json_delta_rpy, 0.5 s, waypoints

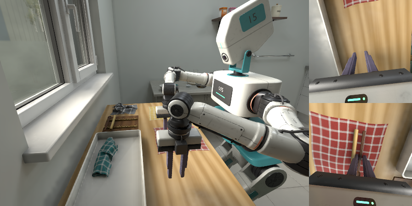R 430 45 16, 0 0 -100, 100 2 0, 18. L 457 363 67, 0 -10 -99, -100 -1 0, 31. Base. Camera 561 803 485, -7 -94 -34, -100 8 -1

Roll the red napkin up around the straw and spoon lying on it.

{"right": {"position": {"x": 4.6, "y": -5.4, "z": 25.0}, "rotation": {"roll": 0.0, "pitch": -0.1, "yaw": 0.0}, "grip": 0.16}, "left": {"position": {"x": 0.8, "y": -14.1, "z": 0.0}, "rotation": {"roll": 0.4, "pitch": -0.3, "yaw": 0.2}}}
